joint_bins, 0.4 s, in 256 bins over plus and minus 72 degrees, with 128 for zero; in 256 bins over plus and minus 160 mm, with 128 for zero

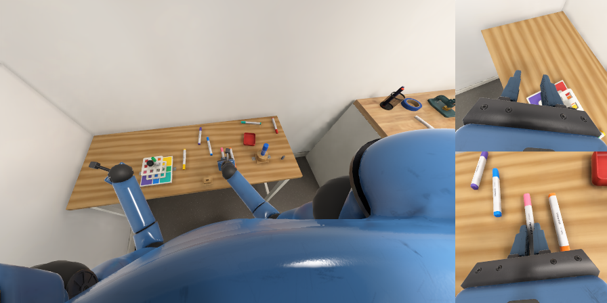R joints -20 -4 86 -25 -42 -144, 536 -118 21, 70 -5 -71, -7 -100 0, 15. L joints 15 0 112 -25 -74 -147, 514 424 187, 45 54 -71, 76 -65 0, 42. Torso joints 782. Base. Camera 96 -18 872, 50 -14 -86, -27 -96 0

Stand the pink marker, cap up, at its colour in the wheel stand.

129 128 143 138 109 141 0 121 123 134 132 129 161 103 128 128 128 128
